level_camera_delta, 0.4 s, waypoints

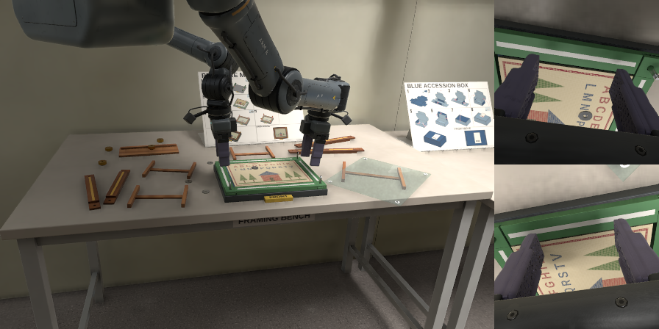R 206 411 1110, -11 99 -2, 21 0 -98, 71. L -62 398 1062, 7 100 2, -19 0 98, 72. Base. Camera 485, 1 37 93, 100 -3 0

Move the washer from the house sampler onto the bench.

R520477505502500489500 L472489538499515509470 B500500500
